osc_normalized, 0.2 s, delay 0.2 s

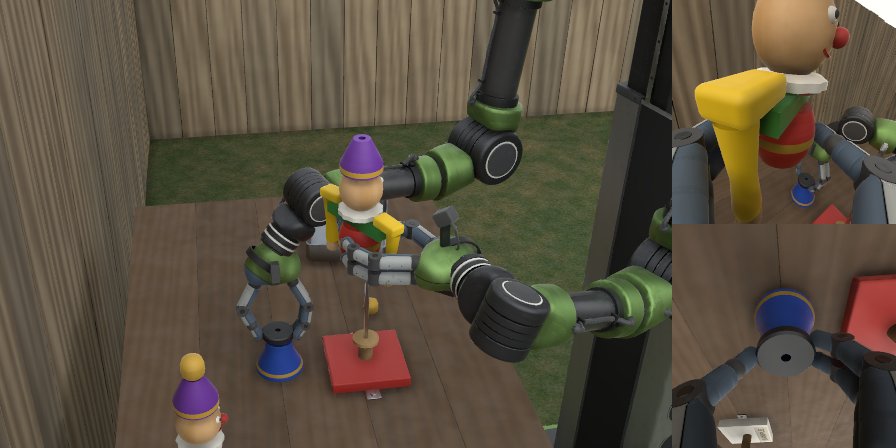R 550 -149 77, 5 22 -97, -97 24 0, 45, tips 0 -31 145, 12 32 147, -12 32 147. L 504 77 371, 60 -80 0, -80 -60 0, 48, tips 0 33 145, 12 -32 146, -12 -32 146. Base. Camera 936 952 991, -35 -78 -52, -91 41 0

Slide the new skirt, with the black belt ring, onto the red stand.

[-0.007, 0.001, -0.010, -0.008, 0.020, 0.014, 0.51, 0.000, 0.000, 0.000, 0.000, 0.000, 0.000, 0.000, 0.000, 0.000, 0.000, 0.000, 0.000, 0.000, 0.000, 0.000, 0.48, 0.000, 0.000, 0.000, 0.000, 0.000, 0.000, 0.000, 0.000, 0.000, 0.000, 0.000, 0.000]
